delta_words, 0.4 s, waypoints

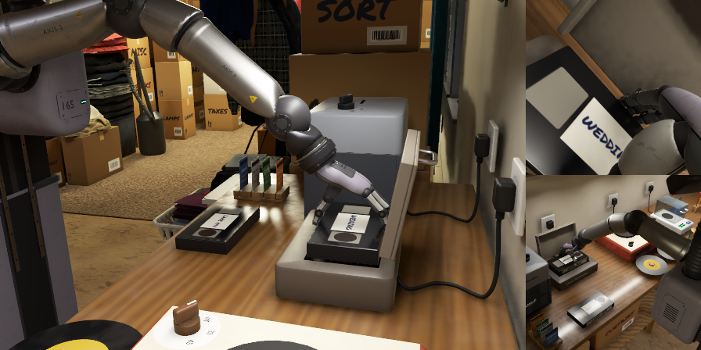R 133 300 730, 2 100 6, 95 0 -30, 81, tips 13 -18 100, 18 95 101, 4 93 103, -10 94 100. Camera 377, -1 28 96, 100 3 0

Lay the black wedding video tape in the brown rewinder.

R right 1 down 14 tipaway 0t499518504i500485504m500492501r500496502
